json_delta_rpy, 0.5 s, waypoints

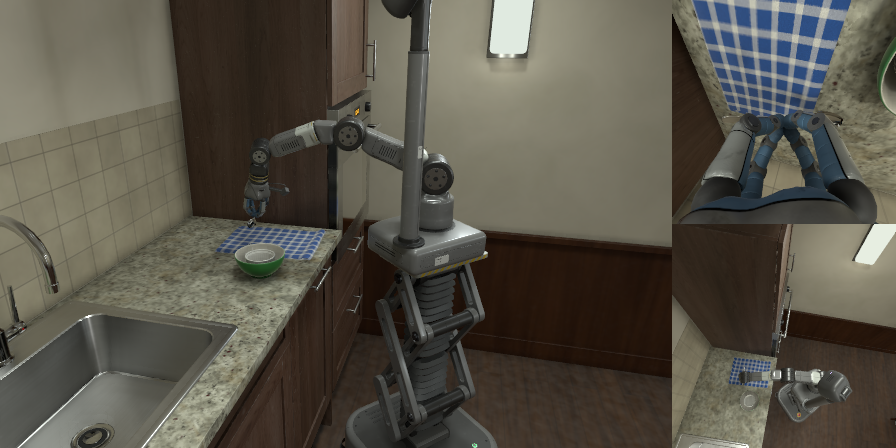R 394 423 132, 30 1 -95, -14 99 -3, 0, tips 0 -7 122, 7 0 120, 0 7 120, -8 0 122. Camera -1077 980 702, 80 -47 -37, -51 -86 0

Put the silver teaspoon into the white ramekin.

{"arm": {"position": {"x": -108.9, "y": 36.2, "z": 10.0}, "rotation": {"roll": -14.5, "pitch": -6.2, "yaw": 8.1}, "thumb": {"thumb_x": 0.0, "thumb_y": 12.9, "thumb_z": -8.0}, "index": {"index_x": -14.0, "index_y": 0.0, "index_z": -9.0}, "middle": {"middle_x": 0.0, "middle_y": -14.0, "middle_z": -9.0}, "ring": {"ring_x": 18.9, "ring_y": 0.0, "ring_z": -13.0}}}
